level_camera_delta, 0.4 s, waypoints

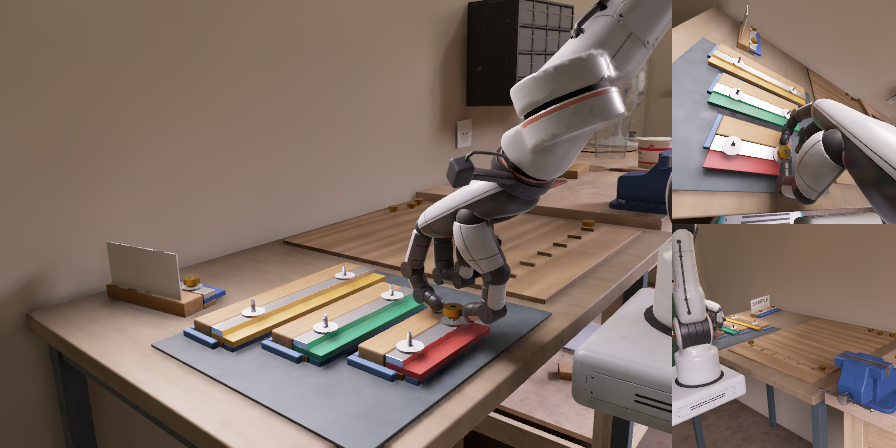R 135 281 647, 0 100 0, -45 0 89, 12, tips 16 42 154, 33 88 156, 9 63 99, -14 59 88, -30 57 79. Camera 317, -1 24 97, 100 4 0

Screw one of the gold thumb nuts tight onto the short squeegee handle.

R500500500500500500488t498513498i502488497m500500500r500500499l500500500
